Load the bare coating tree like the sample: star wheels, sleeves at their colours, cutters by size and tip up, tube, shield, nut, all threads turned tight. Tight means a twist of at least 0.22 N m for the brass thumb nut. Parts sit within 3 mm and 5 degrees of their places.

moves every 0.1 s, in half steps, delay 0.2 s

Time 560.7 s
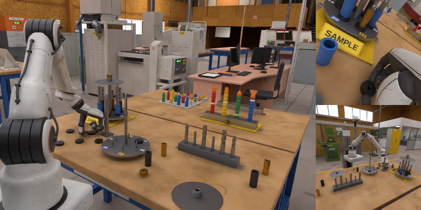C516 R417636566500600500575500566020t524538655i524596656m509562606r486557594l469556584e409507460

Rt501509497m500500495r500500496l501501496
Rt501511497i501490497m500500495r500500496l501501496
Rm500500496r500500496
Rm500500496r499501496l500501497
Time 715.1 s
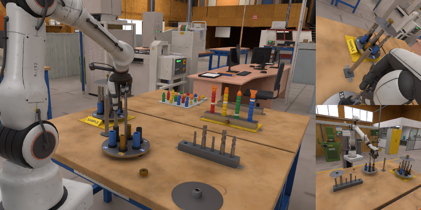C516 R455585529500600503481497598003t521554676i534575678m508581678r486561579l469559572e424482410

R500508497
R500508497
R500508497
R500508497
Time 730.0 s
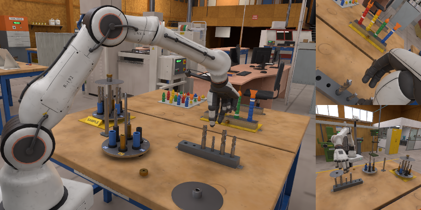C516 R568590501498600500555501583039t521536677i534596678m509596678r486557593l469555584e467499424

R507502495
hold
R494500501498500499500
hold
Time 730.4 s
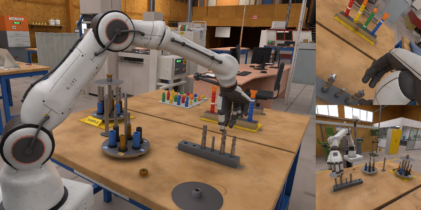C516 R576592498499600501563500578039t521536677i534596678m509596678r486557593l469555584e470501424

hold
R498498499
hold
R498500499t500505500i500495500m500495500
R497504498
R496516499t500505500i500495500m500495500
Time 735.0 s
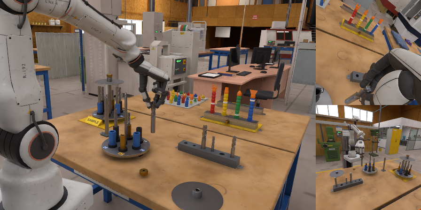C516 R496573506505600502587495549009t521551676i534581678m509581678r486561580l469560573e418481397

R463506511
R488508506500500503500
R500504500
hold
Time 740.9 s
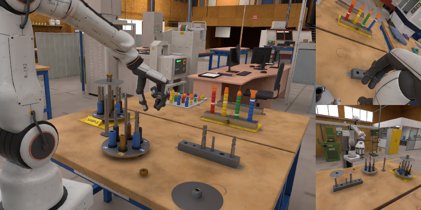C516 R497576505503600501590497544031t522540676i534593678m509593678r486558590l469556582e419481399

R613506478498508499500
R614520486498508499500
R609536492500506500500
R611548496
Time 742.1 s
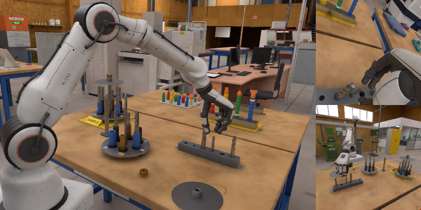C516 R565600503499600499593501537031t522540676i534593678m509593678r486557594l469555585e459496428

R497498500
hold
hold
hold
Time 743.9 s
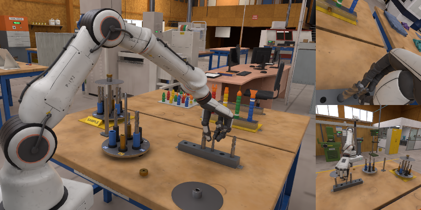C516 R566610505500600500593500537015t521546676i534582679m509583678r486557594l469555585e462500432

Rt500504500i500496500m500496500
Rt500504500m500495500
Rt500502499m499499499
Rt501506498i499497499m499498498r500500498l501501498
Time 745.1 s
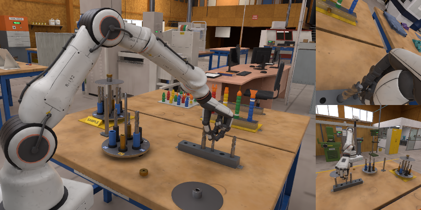C516 R566607505501600500593499537000t522553676i534573678m509576678r486557586l470557578e461499431

R473436492500514500500t500510497i499495498m500494497r500501496l500501497
R443428482500520500500t500511497i498494498m499493497l500501497
R412426476498526499500r499502498
R390444474500528497500
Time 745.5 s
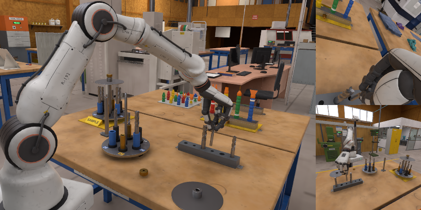C516 R564595504501600500595499531000t522554676i534572678m509576678r486559581l469559574e456495428

R381464476498526499500
R375486480497526500500
R372498484497526500500
R371506489497524500500
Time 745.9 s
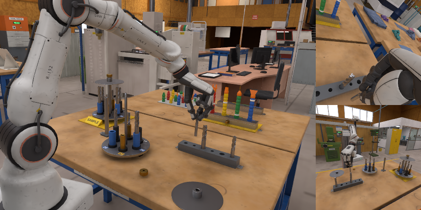C516 R542583499503600501599497512000t521554676i533572678m508576678r485560580l469560572e439486419

R371506492497522500500
R373504493498520503500
R373502496498520503500
R372498500498522503500
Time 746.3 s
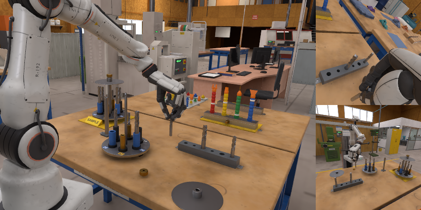C516 R514583496505600501600495493000t521554676i533572678m508576678r485560580l469560572e427483411

R373498506498526503500
R378498518498530503500
R385502531498532503500
R412504537499532504500
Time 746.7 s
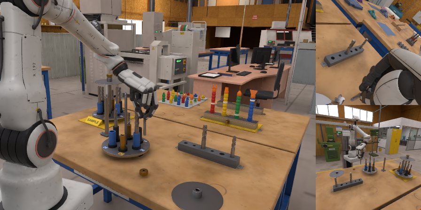C516 R490582496506600500597494478000t521554676i533572678m508576678r485560580l469560572e422482407

R438506535498528506500
R468510521498516506500
R489512507
R498508499t499511496i499496498m500493496r500501499
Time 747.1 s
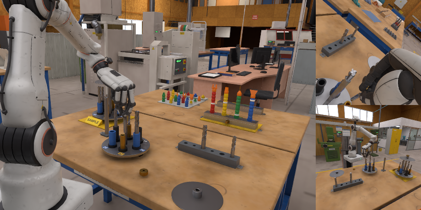C516 R467583503506600498588494454000t521554676i533572678m508576678r485560580l469560572e421484419

hold
hold
hold
hold
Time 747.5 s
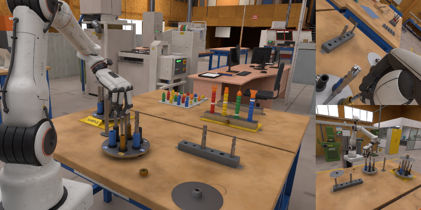C516 R465585505504600497588495452000t521554676i533572677m508576678r486561579l469560572e421484422

hold
R502498497
R504498498
hold
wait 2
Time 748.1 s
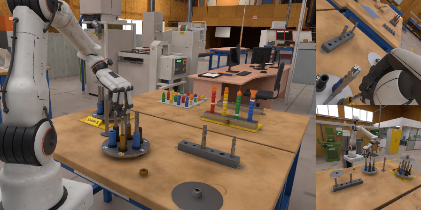C516 R465585505504600497588495452000t521554676i533572677m508576678r486561579l469560572e421484421

R502500497
hold
R502502497
R501506498
R501508498
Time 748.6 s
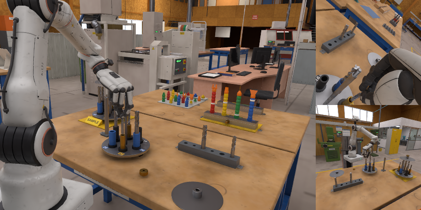C516 R466585504504600497588495452000t521554676i533572677m508576678r486561579l469560572e421484422

R500508497
R500508497
R501508498t498510497i499497499m500492496
R501508498
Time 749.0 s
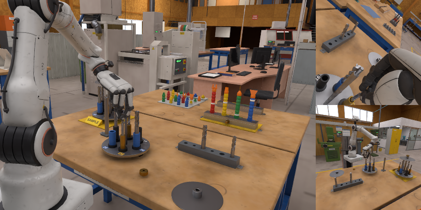C516 R466587504504600497588495452000t521554676i533572677m508576678r486561579l469560572e422485422

R500508497
R500508497
R501508498
R501510498
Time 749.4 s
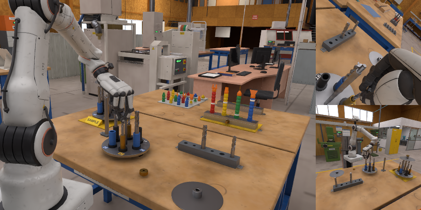C516 R466589504504600497588495452000t521554676i533572677m509576678r486561579l469560572e422485423

R500510497
R500508497
R501506498
R501508498
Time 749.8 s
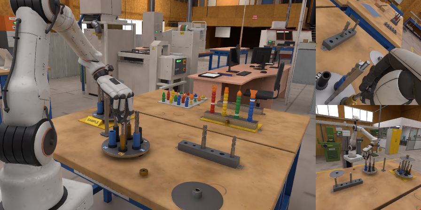C516 R466592504504600497588495452000t521554676i533572677m509576678r486561579l469560572e422485424

R501508498
R500508497
R500508497
R501508498
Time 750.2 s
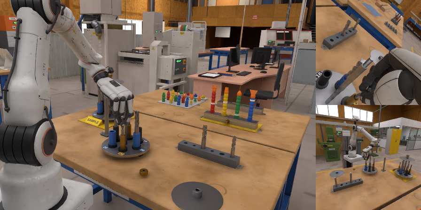C516 R466594504504600497588495452000t521554676i533572677m509576678r486561579l469560572e422485425

R501508498
R500506497
hold
R500498497
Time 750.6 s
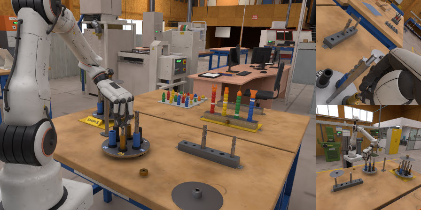C516 R466596505504600498588495452000t521554676i533572677m509576678r486561579l469560572e422486426

hold
hold
hold
hold
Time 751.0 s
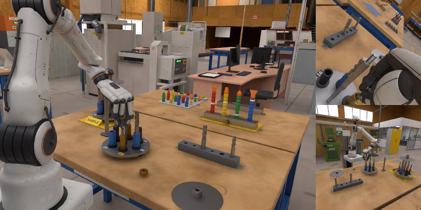C516 R466596505504600498588495452000t521554676i533572677m509576678r486561579l469560572e422486426

hold
Rt499505498i500499499m500496498
Rt499500500i500499500m500499500
R501496498t500499500i500501500m500501500
R501492498t500498500i500502500m500502500
R501478498t500498500i500503500
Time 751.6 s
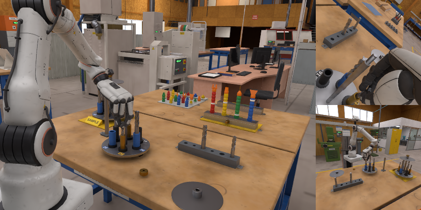C516 R466596504504600497588495452000t521553676i534572678m509576678r486561579l469560572e422486426

R501462496t500498500i500503500m500502500
R507452491t500492500i500513500m500510499r500500504l501498504
R518446484500502500500t501487500i500517501m500515500r500498505l500498504
R547442473502502501500i500516500m500513500r500497510l501497508
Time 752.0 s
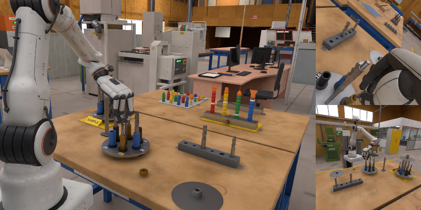C516 R466590504504600498588495452007t521550676i534576677m509579678r486561579l469559572e422485424

R574442465t500496500i500508500l500499505
R598454463500500503500i500503500r500500505l500500504
R608472474t500501500r500500503l501500502
R617486481500498500500r500500503l501500502
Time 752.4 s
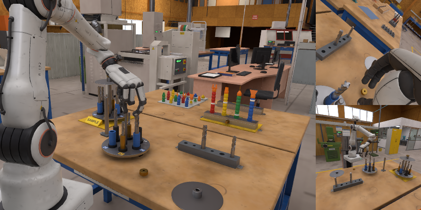C516 R478578498503600499587497451034t521538676i534593678m509594678r486558589l469556580e422483416

R621496484l501500502
R621504487r500499502l500500502
R620510488501500498500
R619516493r500500501l500499501
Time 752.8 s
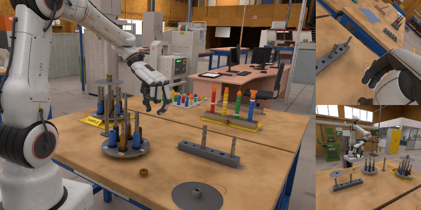C516 R500575495501600499588499452034t521539676i534594678m509594678r486558592l470556582e427483416

R620520494l501499501
R617522494
R616524493
R617526494502500497500
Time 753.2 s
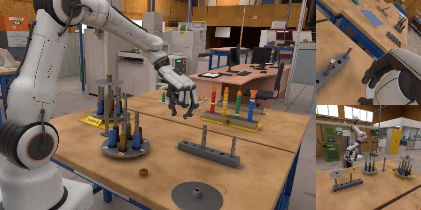C516 R527579493500600499588500452034t521539676i534594678m509594678r486557594l469556584e437487424

R616530496
R616532496501500498500
R617536498
R611538499502502497500
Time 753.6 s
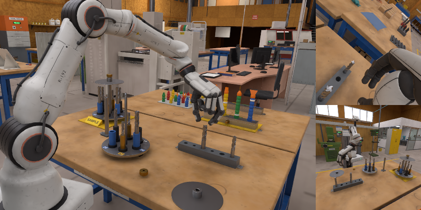C516 R555585491499600499588500452034t521539676i534594678m509594678r486557594l470555585e450494431

R605540500
R583534502
R556528504
R524514502
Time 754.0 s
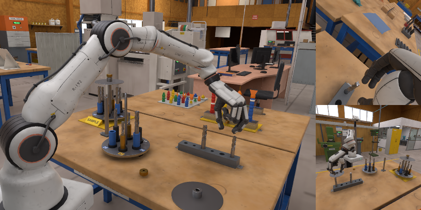C516 R579593491499600499588501452034t521539676i534594678m509594678r486557594l470555585e467507438

hold
hold
hold
R499500502
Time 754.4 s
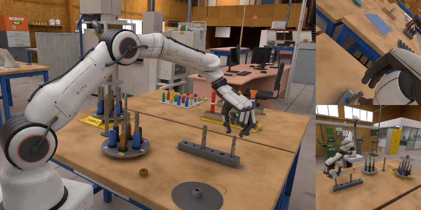C516 R585596491500600500588500452034t521539676i534594678m509594678r486557594l470555585e472512440

hold
R497502500t500504500i500495500m500495500
R496508502
R495520503t500504500i500495500m500495500
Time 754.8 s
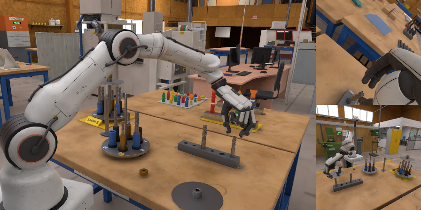C516 R585596492500600500588500452034t521539676i534594678m509594678r486557594l470555585e472512440

R496534502t500504500i500495500m500495500
R498536499i500495500m500495500
R498526499t500504500i500495500m500495500
R498514499t500504500i500495500m500495500
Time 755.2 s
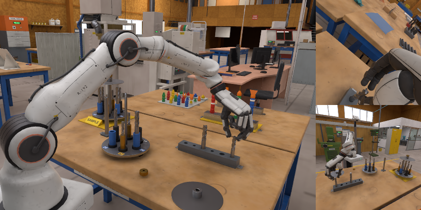C516 R584602492500600500588500452021t521545676i534586678m509587678r486557594l470555585e473513441

Rt500504500i500495500m500495500
Rt500504500i500494500m500495500
Rt500504500i500494500m500495500
Rt500499500i500494500m500500499
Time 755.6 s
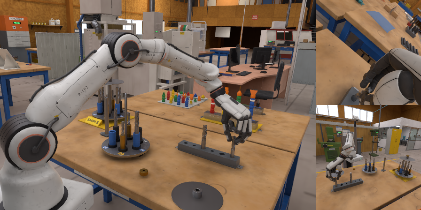C516 R584605492500600500588500452010t522549677i534580678m509581678r486557594l470555585e473515442

Rt500505499i499498499m500497499r500500499
Rt501512496i499497498m499494497r500500496l500501497
Rt501515495i499497497m499493497l501500496
Rt501513496i499495498r500500496l501501496
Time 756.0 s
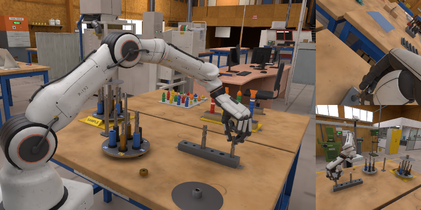C516 R584605492500600500588500452007t521549677i534576678m509579678r486557594l470555584e473514442

R494496498t500512496i498495498m500492497r500500496l501501496
Rt500512497r500500496
R496494499r500501496l500501497
Rr500501496l500501497
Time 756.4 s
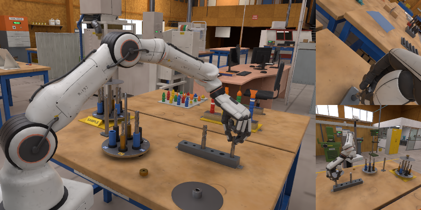C516 R584605492500600500588500452005t522552676i533576677m509579678r486557588l470557579e473514442

hold
R498492499r499501496l500501497
R498476499
R498456499
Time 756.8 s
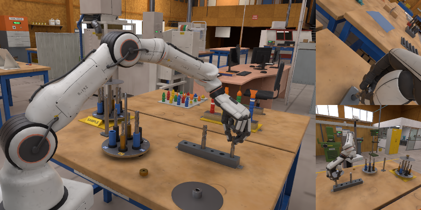C516 R584605492500600500588500452005t522552677i533576678m509579678r486558583l470558575e473514442

R497446500t499513496i499494498r500502498l500501498
R493448499t500515495m499491496
R479454504t500517494i499493498m499490495
R457458509500498500500t500518494m499489495r499502499
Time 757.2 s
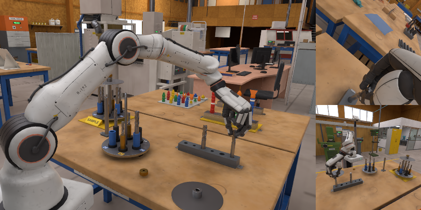C516 R584597492500600500588500452005t522552677i533576678m509579678r486559580l469559573e472512441

R424458518i498492497
R399452524498498499500
R384448530498496499500
R383452532
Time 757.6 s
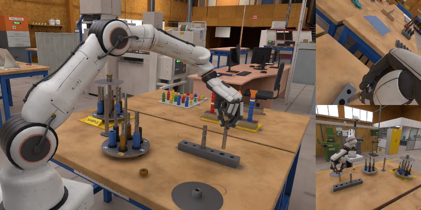C516 R572588495501600500588500452003t522553676i534575678m508579678r485561579l469560572e465506439

R383458532499498502500
R384464533
R382472536499496502500
R382480542
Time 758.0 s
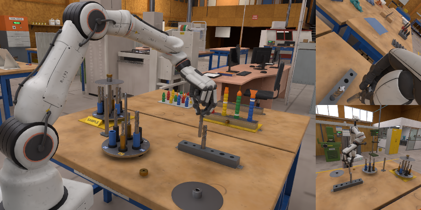C516 R550579502502600500589498454003t522553676i534575678m508579678r485561579l469560572e450495435

R381492546499496502500
R384502548499494502500
R382506551499494502500
R382502551499494502500t499517494m500488494
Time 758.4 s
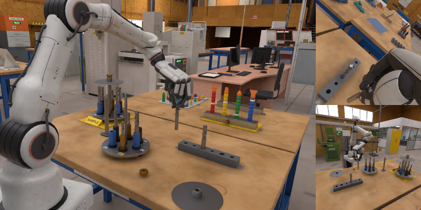C516 R521576512503600499590497457003t522553676i534575678m508579678r485561579l469560572e439491433

R381498546499492502500
R385496538499488502500
R398498528499488502500
R425502520499492502500
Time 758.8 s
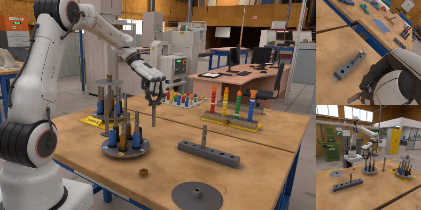C516 R496576523504600499593495462003t522553676i534575677m508579678r485561579l469560572e431490435

R461508510500496503500
R485510503
hold
hold
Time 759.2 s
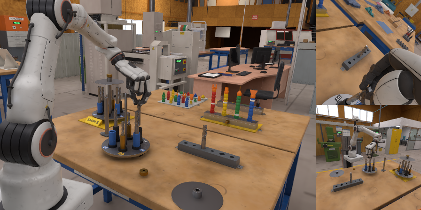C516 R482578527505600498594495467003t522553676i534575677m508579678r485561579l469560572e426490435

hold
R501498498
hold
R502500497
hold
